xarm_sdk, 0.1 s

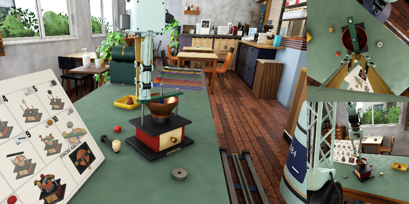R 639 94 204, 0 0 -100, -48 87 0, 25. Camera 503 674 380, 17 -93 -34, -98 -19 2
arm.set_servo_cartesian([639.3, 93.8, 203.7, 180.0, 0.1, -151.0])
arm.set_gripper_position(120)

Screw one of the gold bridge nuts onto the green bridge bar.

arm.set_servo_cartesian([639.5, 93.9, 203.7, 180.0, 0.0, -158.9])
arm.set_gripper_position(0)
